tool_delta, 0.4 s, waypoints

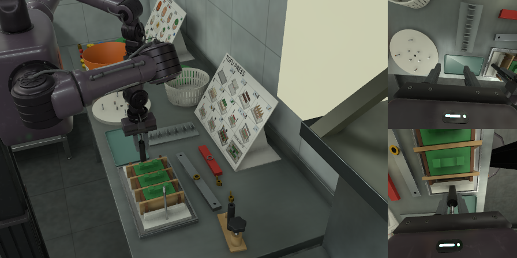R -201 899 1161, 1 100 0, -94 1 -34, 21. L -226 777 1407, 0 100 0, 35 0 -94, 56. Base. Camera 1008, -1 58 81, 100 2 0

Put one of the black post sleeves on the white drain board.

R500500504500500500513 L500500500 B500500500
